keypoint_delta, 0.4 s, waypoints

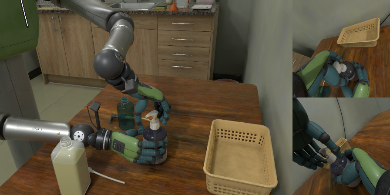R 14 466 625, 84 21 50, 51 0 -86, 61, tips 18 6 124, 22 81 126, 5 82 126, -12 84 121, -27 82 109. L 3 409 621, 1 100 -1, -91 1 -42, 55, tips 15 -11 124, 21 -81 125, 4 -82 125, -13 -83 122, -28 -85 110. Camera 1293, -2 46 89, 100 4 0

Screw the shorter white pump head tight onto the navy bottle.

R500503500507500489492501514t501539493i499480497m500488498r500495500l500499500 L500501500526500465472501539t500500500i500500500r500500500l500500500
